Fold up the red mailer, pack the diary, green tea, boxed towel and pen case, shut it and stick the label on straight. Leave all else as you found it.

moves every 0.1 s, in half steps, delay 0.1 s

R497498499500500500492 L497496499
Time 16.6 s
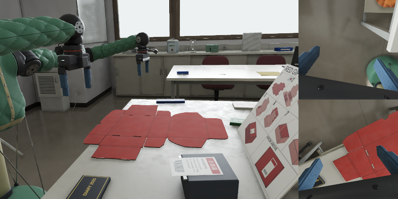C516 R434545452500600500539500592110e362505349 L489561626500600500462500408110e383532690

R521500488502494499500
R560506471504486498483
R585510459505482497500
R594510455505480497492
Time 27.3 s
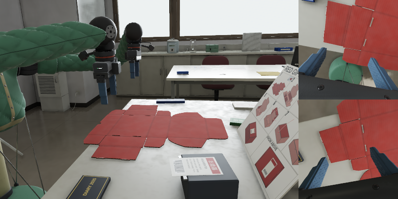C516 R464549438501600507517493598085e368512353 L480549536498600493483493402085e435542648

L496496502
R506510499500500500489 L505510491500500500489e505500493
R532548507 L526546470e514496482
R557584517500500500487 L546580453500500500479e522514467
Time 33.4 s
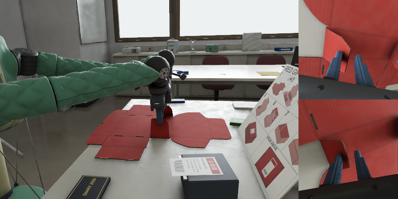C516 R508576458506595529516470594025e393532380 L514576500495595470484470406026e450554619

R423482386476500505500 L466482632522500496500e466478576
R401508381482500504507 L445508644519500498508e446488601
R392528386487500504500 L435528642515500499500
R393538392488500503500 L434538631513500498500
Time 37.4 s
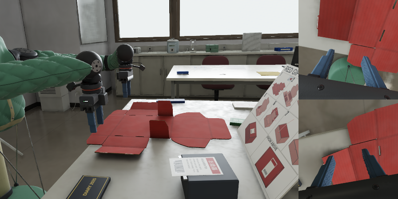C516 R452574436502600506517494598055e360524345 L469574538500600493483493402055e426544658

R482578533 L470576470
R492574515 L486574485
R496556506 L495556494
R498528505 L497528495
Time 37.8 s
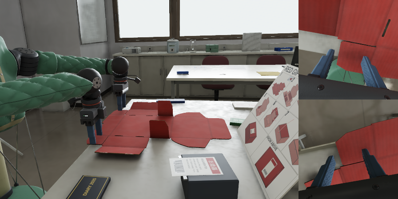C516 R448589444501600506516494598055e363532347 L462589531499600493483493402055e428550655

R498510510 L495510489
R500506513 L495506485e511506486
R501504515 L494504483
R502498513 L495500485
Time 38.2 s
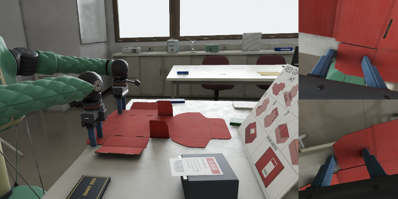C516 R448592446501600505516495599056e364533348 L462592530500600494483494402056e429551654

R499492507 L495492489495498503500
R498482505512500497500 L496482491488498503500
R498468505520500495500 L496468491481500502500
R498454510527500496500 L494456487472502502500
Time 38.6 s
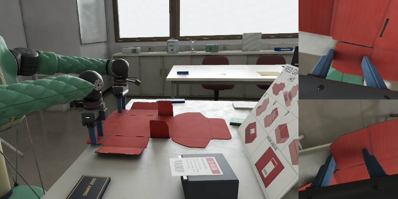C516 R449590447502600509516491598056e364533348 L462590529498600491484491402057e429551654

R500448518531500494500 L493448481469500504500
R501456530529500495500e490514494 L493454472471500505500
R503466539522500496483 L493462461478500504483
R505470547 L491470453
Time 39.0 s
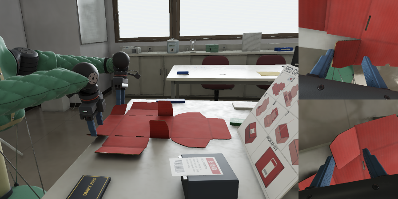C516 R449580449505597526516474595057e359534345 L461580526496596474484473405058e425549659

R505478553509500500468 L490478447492500502467
R508496563 L488494437
R509514565 L488512433493502503500e535524452
R511528568509498500500 L487526426490502503500e532526451
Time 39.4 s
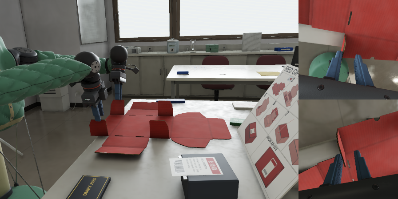C516 R450573459505596528516471594024e364531348 L460573518496596471485471406025e430549653

R510542571513498498500 L486542425488502503500
R509564560519500498500 L489564435484500503500
R508572549521500497500 L490574447479500503500
R500546533515500495500 L489546468483500502500
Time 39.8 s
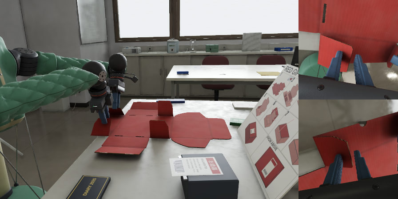C516 R453581471505593535515464592025e370539354 L458580505494593465485464408025e435555644

R493526517 L488526484493500499500
R492488497496500500500 L493488503504500498500
R494452478487500502500 L501452520513500498500
R492430455481500502500e502436495 L507430543521500497500
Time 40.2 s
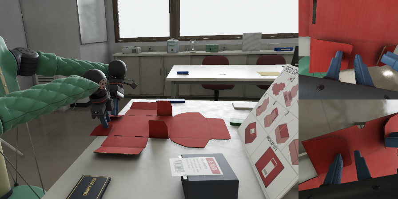C516 R453587475507591540515459590025e370544355 L457586501493591459485459410025e434559644

R487430435476500505517 L508430563525500497517
R485428418471500505500 L511428579529500495500
R487430413469500506540 L517430585531500494540
R498424421471500505540 L524424573531500494539
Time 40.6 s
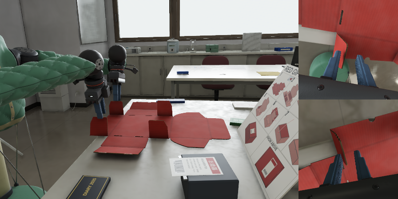C516 R451573463504597524516475596025e369529352 L459572513496597475484474405031e435549646

R508420434473500504540 L528420558527500496500
R508444461482500504540 L519442535519500498500
R501476484492500502524
hold
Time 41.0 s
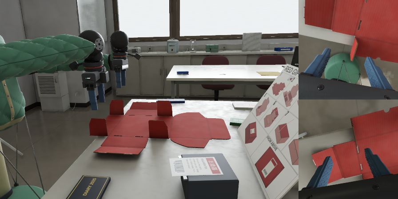C516 R452558449501600507516493598065e368516352 L464558526499600492484492402070e436541646

hold
R497496499
hold
hold
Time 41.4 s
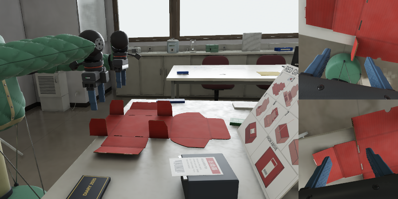C516 R452558449501600507516493598070e368516352 L464558526499600493484493402070e437541646

hold
hold
hold
R498500501
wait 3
R509502514507526505503e515506513 L523500491500520500504
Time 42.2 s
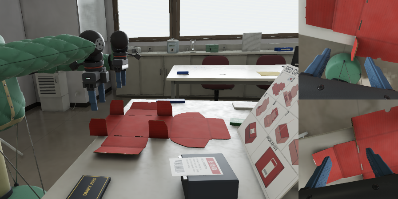C516 R452559449501600507516493598070e368516352 L464558526499600493484493402070e437541646

R522506527515554513507 L546504485501542497507e521508470
R530510534517564516500 L557508479501550497500e525506464
R533508535517566516503 L558508481501552497507
R531506536517566516500 L555506480501550497500
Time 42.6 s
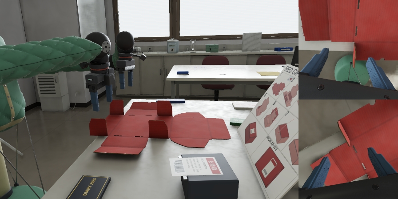C516 R456560454497599515545488588077e371518355 L472560523498600494461493408077e439542642

R529506537519566516503 L555504480503550496504
R530508534518564514500 L555506480503550496500
R532508534518566514503e519522517 L558508481503550496503
R533506535518564514500e517518516 L556506482500550496500e520496464
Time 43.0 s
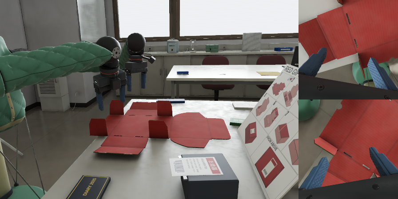C516 R463562462496596528582487556083e375522358 L484562519497600496431495428084e444543635

R531506536518564514503 L556506482500550496504e521476465
R530510534519566516500 L556506482501550497500e522478463
R530514534519564516500 L557504479501550497503
R534530543514550511500 L557506479500550496500
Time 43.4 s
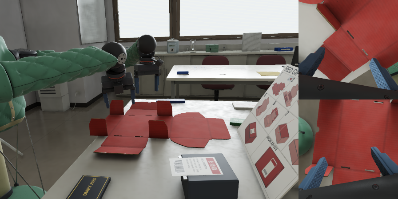C516 R470564469502591541599493511089e377524360 L497564516497600497410497458091e448539629

R541548558508534507500 L556508482502550495504
R542570573504518505500 L555508485503550496500
R538588579 L554508483501550497500
R527592560 L545510483501542497500
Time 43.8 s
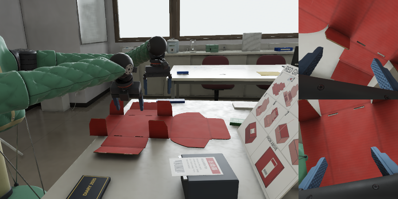C516 R479574481507589546599501483089e384530367 L509566512499600499400499493098e451539621

R514578533e524544535 L532518487501532497500
R503548512e511530519 L512538492501518497500
R497522504 L498562496
R496514502 L494584501e496538500
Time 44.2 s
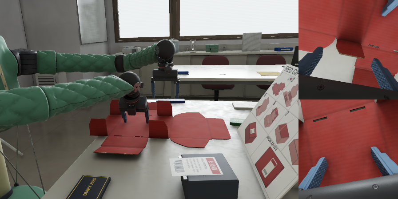C516 R483590489508588546599500483089e389537374 L516571509499600500401499517098e453540616

R496518502 L492590502e496538500
L484562503
R497518504 L477520502
L474478501
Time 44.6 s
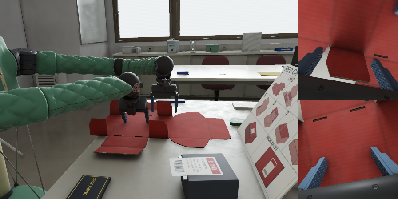C516 R483591489508588546599500483089e389538374 L514588510500600500401500517098e451546619

L477454502
L472444502
L465448506501500502495
L458452505
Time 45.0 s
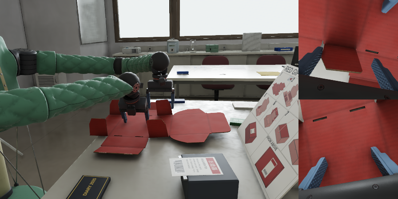C516 R483591489508588546599500483089e389538374 L510581510501600500401501517100e451544621

L452458507501500502488
L446468508
L444478507500500504492
L442490508e494496514
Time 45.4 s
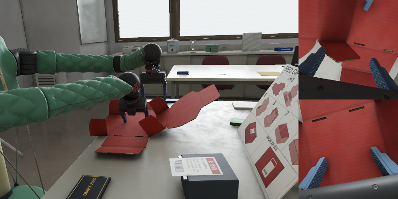C516 R483590490508588546599500483089e389538375 L502572512503600499401503516089e449542625

L440498509
L436508511
L440508509
L462480505
